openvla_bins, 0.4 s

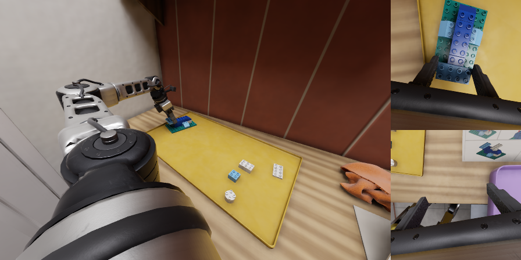R 297 162 66, 13 60 79, 93 21 -32, 110. L -128 -63 728, 29 67 68, 55 47 -70, 63. Base. Head 62 34. Camera 418, 0 -83 -56

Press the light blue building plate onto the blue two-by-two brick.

128 128 128 128 128 128 255 129 131 130 128 128 128 123 128 128 128 128 128
